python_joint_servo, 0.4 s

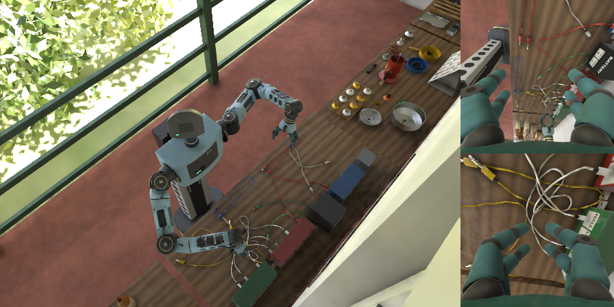R joints 61 38 -67 96 70 -94 40, 485 -148 943, -1 5 -100, 98 21 0, 22, tips 19 -19 131, 19 19 131, -19 20 131, -19 -19 131. L joints 97 109 -76 121 114 -103 -152, 302 408 1137, 5 -26 -96, 98 17 0, 88, tips 19 52 131, 19 -52 131, -19 -52 131, -19 52 131. Torso joints 758. Base. Camera 833 -454 2594, -40 35 -85, 72 70 -5
right.servo_j([1.062, 0.660, -1.171, 1.671, 1.224, -1.640, 0.703])
right.gripper.move(0.022)
right.move_thumb(0.019, -0.019, 0.131)
right.move_index(0.019, 0.019, 0.131)
right.move_middle(-0.019, 0.020, 0.131)
right.move_ring(-0.019, -0.019, 0.131)
left.servo_j([1.700, 1.905, -1.319, 2.118, 1.985, -1.794, -2.661])
left.gripper.move(0.088)
left.move_thumb(0.019, 0.052, 0.131)
left.move_index(0.019, -0.052, 0.131)
left.move_middle(-0.019, -0.052, 0.131)
left.move_ring(-0.019, 0.052, 0.131)
torso.move(0.758)
base.move(0.000, 0.000, 0.000)

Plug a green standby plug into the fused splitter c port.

right.servo_j([1.065, 0.651, -1.173, 1.664, 1.222, -1.642, 0.705])
left.servo_j([1.698, 1.905, -1.324, 2.108, 1.982, -1.792, -2.672])
left.move_thumb(0.019, 0.052, 0.132)
base.move(0.012, 0.046, 0.000)
